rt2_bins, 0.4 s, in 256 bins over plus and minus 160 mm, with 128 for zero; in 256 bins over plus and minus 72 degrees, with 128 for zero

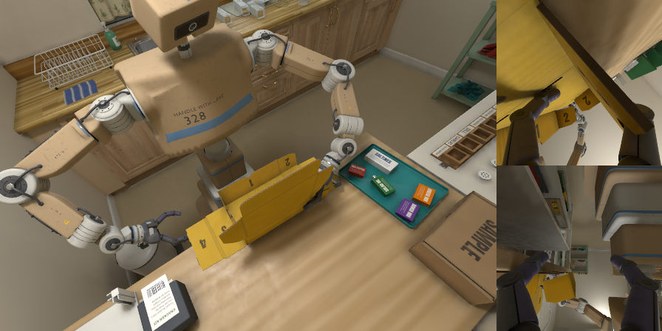R 262 -294 833, 3 79 -62, -100 4 0, 92, tips 0 -54 146, 0 55 146. L 467 109 884, 13 -85 -52, 83 -19 52, 56, tips 0 36 146, 0 -36 147. Base. Camera 717 -183 1609, -55 25 -80, 54 83 -12

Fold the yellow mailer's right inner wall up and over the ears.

0 130 144 170 118 128 128 68 128 128 128 128 128 128 127 128 126 127 124 128 138 128 128 128 128 128 128 128 128 128
